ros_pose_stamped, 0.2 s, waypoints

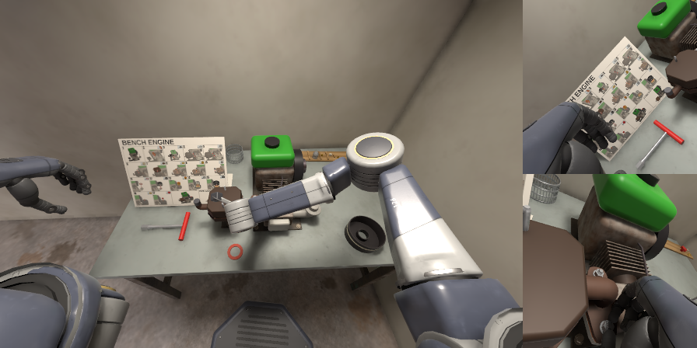R 426 51 108, 2 6 -100, 91 -42 -1, 2, tips 17 34 106, 19 59 107, 7 43 72, -10 40 64, -21 39 58. L 297 436 362, 0 -1 -100, -99 17 0, 35, tips 15 -22 124, 21 -72 126, 4 -72 125, -13 -73 121, -28 -74 110. Base. Head 5 47. Camera 112 7 677, 68 5 -73, 8 -100 0
right_pose: {position: {x: 0.4263, y: 0.0505, z: 0.1076}, orientation: {x: -0.842, y: -0.539, z: -0.025, w: 0.022}}
right_gripper: {position: 0.0022}
right_thumb: {thumb_x: 0.0171, thumb_y: 0.0339, thumb_z: 0.1056}
right_index: {index_x: 0.0186, index_y: 0.0590, index_z: 0.1071}
right_middle: {middle_x: 0.0065, middle_y: 0.0432, middle_z: 0.0721}
right_ring: {ring_x: -0.0097, ring_y: 0.0402, ring_z: 0.0640}
right_little: {little_x: -0.0211, little_y: 0.0390, little_z: 0.0577}
left_pose: {position: {x: 0.2967, y: 0.4365, z: 0.3622}, orientation: {x: 0.644, y: -0.765, z: 0.002, w: 0.002}}
left_gripper: {position: 0.0352}
left_thumb: {thumb_x: 0.0147, thumb_y: -0.0218, thumb_z: 0.1241}
left_index: {index_x: 0.0211, index_y: -0.0722, index_z: 0.1256}
left_middle: {middle_x: 0.0043, middle_y: -0.0719, middle_z: 0.1252}
left_ring: {ring_x: -0.0127, ring_y: -0.0729, ring_z: 0.1214}
left_little: {little_x: -0.0279, little_y: -0.0744, little_z: 0.1097}
base: {forward: 0.0000, left: 0.0000, turn_left: 0.000}
head: {pan: 0.081, tilt: 0.821}

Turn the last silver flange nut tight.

right_pose: {position: {x: 0.4243, y: 0.0531, z: 0.1074}, orientation: {x: -0.978, y: -0.206, z: -0.030, w: 0.034}}
right_gripper: {position: 0.0000}
right_thumb: {thumb_x: 0.0187, thumb_y: 0.0379, thumb_z: 0.1034}
right_index: {index_x: 0.0193, index_y: 0.0551, index_z: 0.1051}
right_middle: {middle_x: 0.0066, middle_y: 0.0432, middle_z: 0.0676}
right_ring: {ring_x: -0.0097, ring_y: 0.0402, ring_z: 0.0610}
right_little: {little_x: -0.0209, little_y: 0.0397, little_z: 0.0542}
left_pose: {position: {x: 0.2966, y: 0.4371, z: 0.3618}, orientation: {x: 0.644, y: -0.765, z: 0.002, w: 0.003}}
left_gripper: {position: 0.0361}
left_thumb: {thumb_x: 0.0150, thumb_y: -0.0214, thumb_z: 0.1249}
left_index: {index_x: 0.0211, index_y: -0.0731, index_z: 0.1258}
left_middle: {middle_x: 0.0043, middle_y: -0.0715, middle_z: 0.1254}
left_ring: {ring_x: -0.0127, ring_y: -0.0730, ring_z: 0.1213}
left_little: {little_x: -0.0285, little_y: -0.0737, little_z: 0.1095}
base: {forward: 0.0003, left: -0.0004, turn_left: 0.000}
